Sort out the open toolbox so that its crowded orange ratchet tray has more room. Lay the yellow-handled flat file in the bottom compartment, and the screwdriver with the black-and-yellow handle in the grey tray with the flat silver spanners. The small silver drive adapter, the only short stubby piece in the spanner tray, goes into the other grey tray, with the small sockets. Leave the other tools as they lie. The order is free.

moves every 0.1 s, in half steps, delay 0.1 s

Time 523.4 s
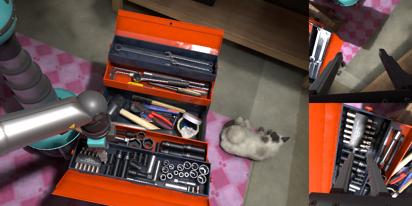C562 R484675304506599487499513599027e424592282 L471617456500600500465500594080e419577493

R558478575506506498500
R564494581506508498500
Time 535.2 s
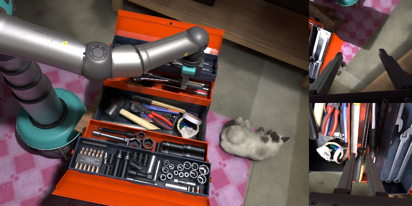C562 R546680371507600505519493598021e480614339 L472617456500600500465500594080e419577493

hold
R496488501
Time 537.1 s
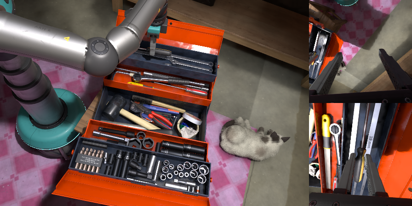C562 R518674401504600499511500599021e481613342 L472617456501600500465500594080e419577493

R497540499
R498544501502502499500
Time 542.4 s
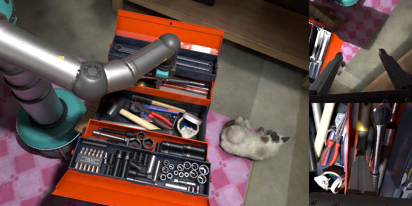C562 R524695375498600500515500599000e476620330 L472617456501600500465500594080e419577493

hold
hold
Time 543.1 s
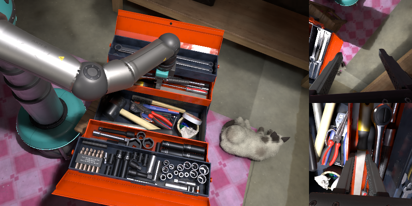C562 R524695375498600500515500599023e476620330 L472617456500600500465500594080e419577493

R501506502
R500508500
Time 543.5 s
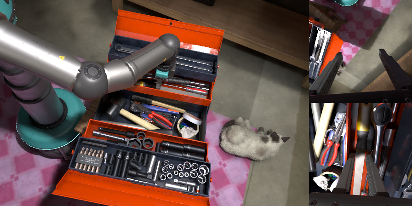C562 R524696375498600500515500599023e476621331 L471617456501600500465500594080e419577493

R500506500
hold
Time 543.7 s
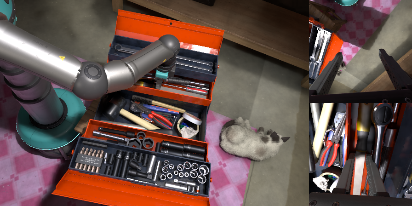C562 R524697375498600500515500599023e476621331 L472617456501600500465500594080e419577493

hold
R500500500500500500477
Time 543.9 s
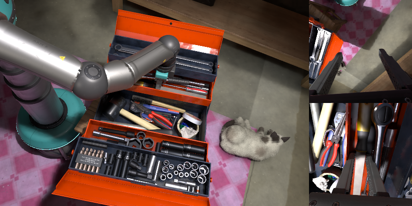C562 R524698375498600500515500599023e476621331 L471617456501600500465500594080e419577493

hold
hold
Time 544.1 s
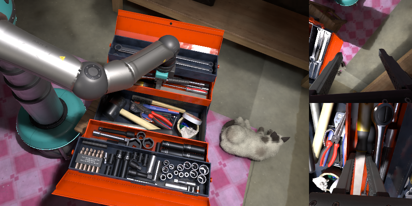C562 R524698375498600500515500599020e476621331 L471617456501600500465500594080e419577493

hold
hold
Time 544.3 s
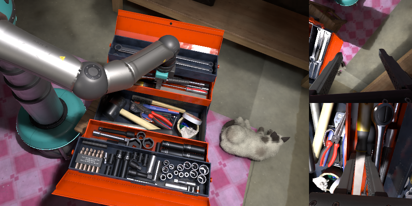C562 R524698375498600500515500599019e476621331 L471617456501600500465500594080e419577493

hold
R501498496
R499498492500502500500
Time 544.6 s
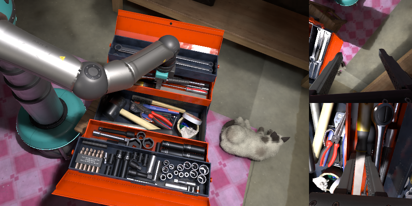C562 R524698375498600500515500599019e476621331 L472617456501600500465500594080e419577493

R498496494501502496500
R500492500500502494500
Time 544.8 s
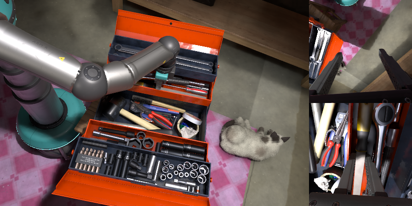C562 R524698374499600500516500599019e476621330 L472617456500600500465500594080e419577493

R500488500499502490500
R500486500498500488500
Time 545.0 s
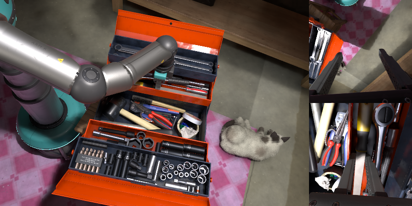C562 R524697374501600500516500599019e475621329 L472617456500600500465500594080e419577493

R500490500499494490500
R500492500501490496500
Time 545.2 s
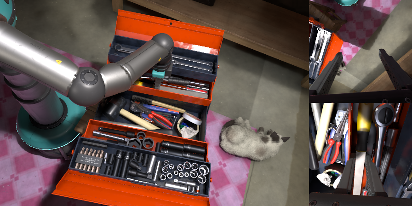C562 R524696374506600499516500599019e475620327 L472617456500600500465500594080e419577493

R500494500500490500500
R500494500500492500500
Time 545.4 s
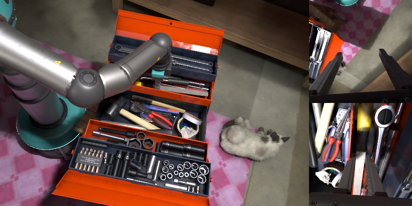C562 R524695374508600499512500599019e475620326 L472617456500600500465500594080e419577493

R500484500
R499472498
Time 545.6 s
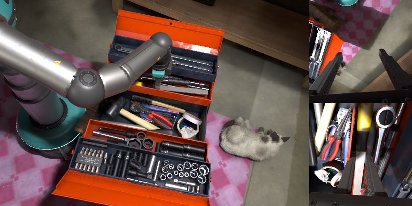C562 R524694374508600500509500600019e475620325 L472617456500600500465500594080e419577493

R499454498499500503500
R498442494499500504500
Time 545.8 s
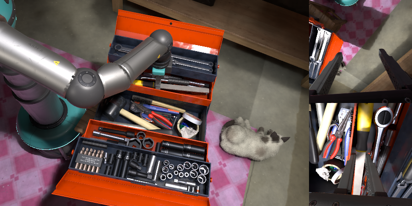C562 R524692374508600500509499600019e475619325 L472617456500600500465500594080e419577493

R491444469501500504500
R483462440503502503500
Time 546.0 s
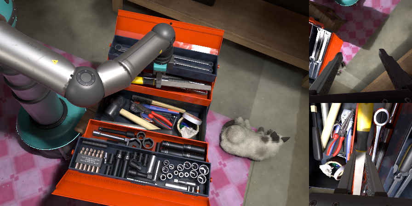C562 R524684373507600500509500600019e475616324 L472617456500600500465500594080e419577493

R477484415505504502500
R473506404507504502500
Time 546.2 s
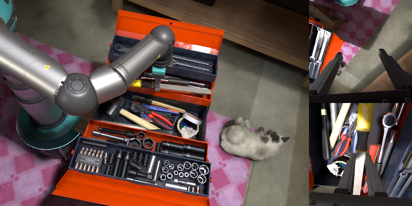C562 R522681365506600501510498599019e472614318 L472617456500600500465500594080e419577493

R474534407
R479560423504502499500
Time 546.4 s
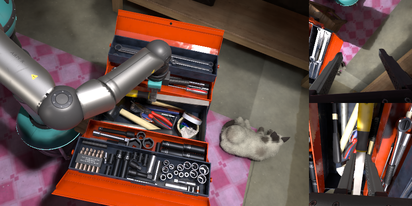C562 R519682354506600504511496599019e467613309 L471617456500600500465500594080e419577493

R487580456502502499500e478510480
R496584482e500520506
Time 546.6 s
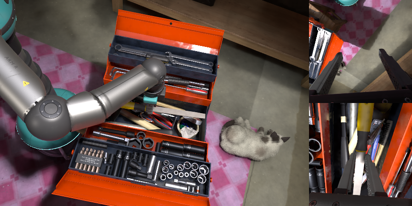C562 R517688348506600505512495599019e462613304 L471617456500600500465500594080e419577493

R499564496
R499538498
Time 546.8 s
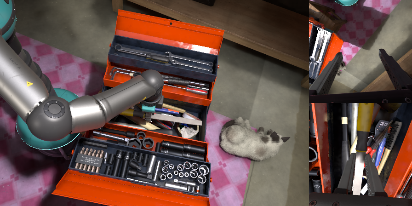C562 R517699346506600504512495599019e462615304 L472617456500600500465500594080e419577493

R500516500
hold
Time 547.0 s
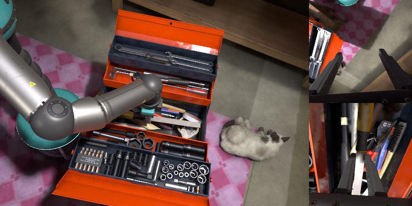C562 R517703346506600505512495599019e462617305 L471617456500600500465500594080e419577493

R500500500
hold
R500500500
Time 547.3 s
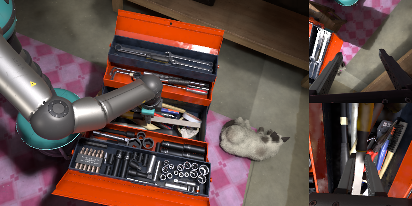C562 R517703346506600504512495599019e462617305 L472617456501600500465500594080e419577493

R500510500
R500520500
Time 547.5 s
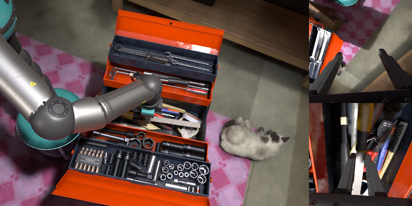C562 R517703346506600505512495599019e462618305 L472617456501600500465500594080e419577493

R499528498
R500530500
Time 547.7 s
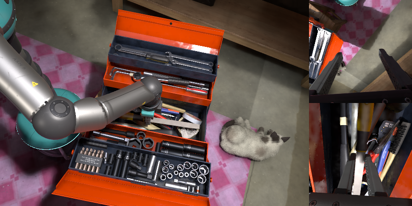C562 R517706346506600504512495599019e463619306 L472617456501600500465500594080e419577493

R500526500500502500500
R498520501500502500515
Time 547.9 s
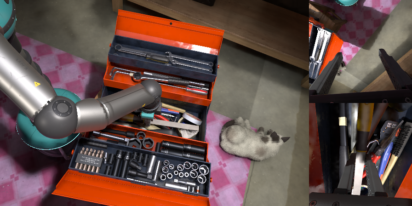C562 R517710345506600504512495599019e463620307 L472617456501600500465500594080e419577493

R500508500500500500506
hold
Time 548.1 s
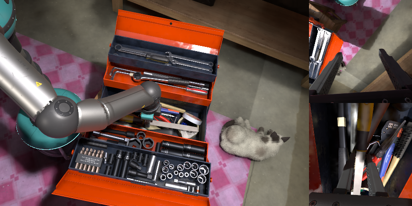C562 R517711346506600504513495599021e463621308 L472617456500600500465500594080e419577493

R500500500
hold
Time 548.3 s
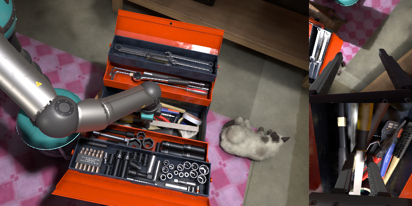C562 R517711346506600504512495599025e463621308 L471617456501600500465500594080e419577493

hold
R498490501
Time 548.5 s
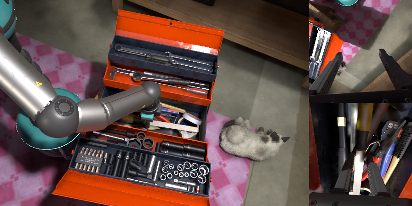C562 R517711346506600504512495599025e463621308 L472617456501600500465500594080e419577493

R498476501
R500456500
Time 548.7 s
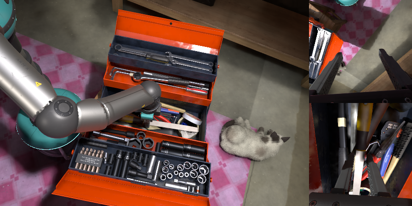C562 R516710346506600504512495599025e463621308 L472617456500600500465500594080e419577493

R496438501
R490420501
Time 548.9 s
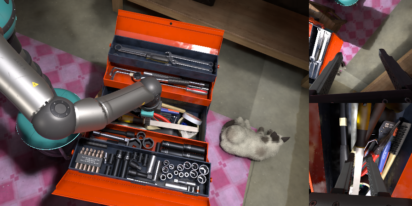C562 R516704346506600504512495599025e463619306 L472617456500600500465500594080e419577493

R487408505500500500535
R477406508
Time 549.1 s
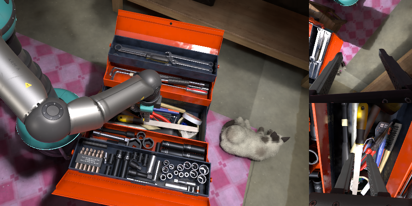C562 R515695346506600504513495599026e461616303 L472617456500600500465500594080e419577493

R470408511
R466408512
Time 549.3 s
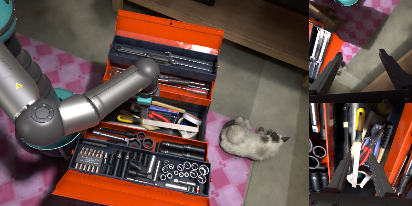C562 R512685347507600504513495599044e459612300 L472617456500600500465500594080e419577493

R465410514501498502500
R463410515
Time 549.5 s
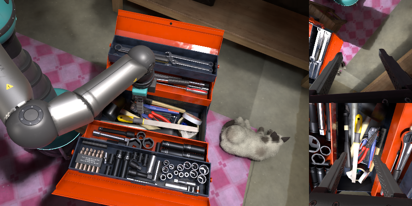C562 R509674348507600504513495599060e457608298 L471617456500600500465500594080e419577493

R462410513e492470490
R466418512
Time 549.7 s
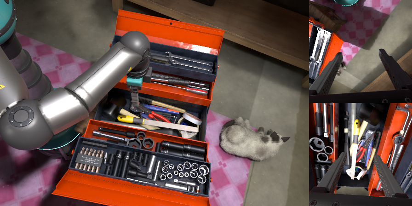C562 R505664350506600505512494599060e456606296 L472617456500600500465500594080e419577493

R472432512
R481452507
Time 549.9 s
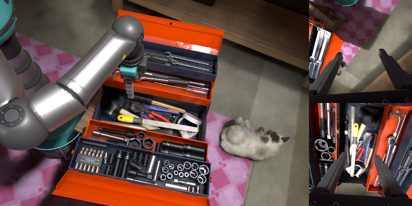C562 R501656351506600505512494599060e455602295 L471617456500600500465500594080e419577493

R489470504
R494486502
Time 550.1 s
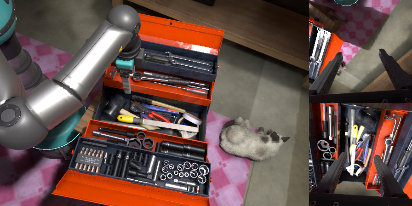C562 R499651352506600505512494599060e455601295 L472617456500600500465500594080e419577493

hold
hold
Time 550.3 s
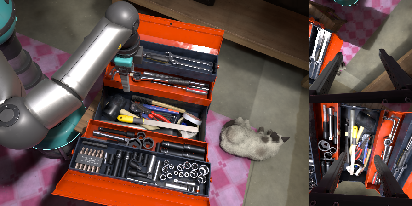C562 R499650352506600505512494599060e455601295 L471617456500600500465500594080e419577493

hold
hold
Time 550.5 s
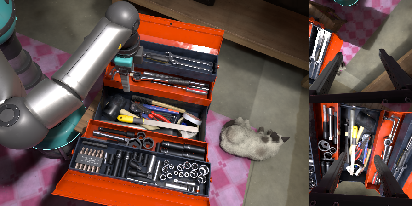C562 R499650352506600505512494599060e455601295 L472617456500600500465500594080e419577493

hold
R500500500
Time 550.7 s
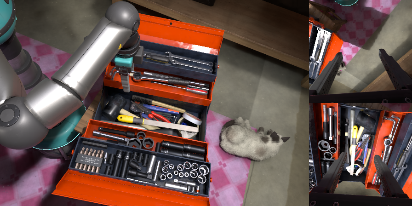C562 R499650352506600505512494599060e455601295 L471617456501600500465500594080e419577493

hold
hold
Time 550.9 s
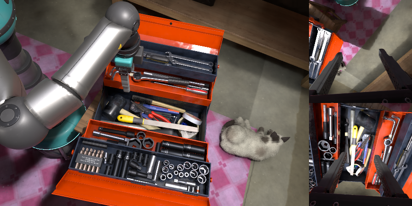C562 R499650352506600505512494599060e455601295 L472617456501600500465500594080e419577493

hold
hold
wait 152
done
